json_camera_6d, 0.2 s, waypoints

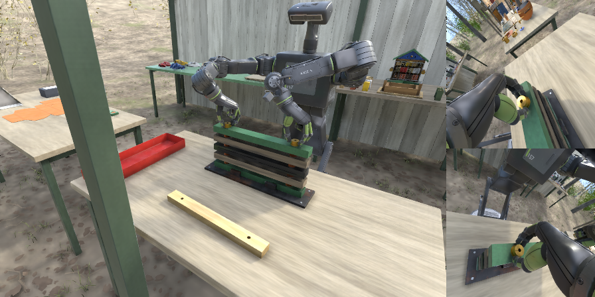R 20 -108 1066, 2 89 46, 93 -18 30, 27, tips 14 25 124, 23 68 125, 7 67 125, -10 43 56, -22 42 51. L 261 -30 908, 0 89 45, -87 -22 44, 26, tips 13 -26 124, 24 -67 125, 6 -67 125, -10 -43 56, -22 -42 51. Base. Camera 1399, 0 -89 -45
{"right": {"position": [0.020, -0.108, 1.066], "rotation": [-0.355, -0.424, 0.833, 0.935, -0.184, 0.304], "gripper": 0.027, "thumb": [0.014, 0.025, 0.124], "index": [0.023, 0.068, 0.125], "middle": [0.007, 0.067, 0.125], "ring": [-0.010, 0.043, 0.056], "little": [-0.022, 0.042, 0.051]}, "left": {"position": [0.261, -0.030, 0.908], "rotation": [-0.493, 0.395, -0.775, -0.870, -0.220, 0.442], "gripper": 0.026, "thumb": [0.013, -0.026, 0.124], "index": [0.024, -0.067, 0.125], "middle": [0.006, -0.067, 0.125], "ring": [-0.010, -0.043, 0.056], "little": [-0.022, -0.042, 0.051]}, "base": [0.000, 0.000, 0.000]}

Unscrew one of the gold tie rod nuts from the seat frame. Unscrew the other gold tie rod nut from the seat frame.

{"right": {"position": [0.018, -0.109, 1.066], "rotation": [-0.177, -0.450, 0.875, 0.984, -0.094, 0.151], "gripper": 0.037, "thumb": [0.015, 0.020, 0.124], "index": [0.023, 0.072, 0.125], "middle": [0.007, 0.073, 0.126], "ring": [-0.010, 0.042, 0.061], "little": [-0.021, 0.040, 0.056]}, "left": {"position": [0.262, -0.030, 0.908], "rotation": [-0.638, 0.351, -0.685, -0.770, -0.285, 0.571], "gripper": 0.037, "thumb": [0.014, -0.020, 0.124], "index": [0.023, -0.072, 0.125], "middle": [0.006, -0.073, 0.125], "ring": [-0.010, -0.041, 0.062], "little": [-0.022, -0.041, 0.054]}, "base": [0.000, 0.000, 0.000]}
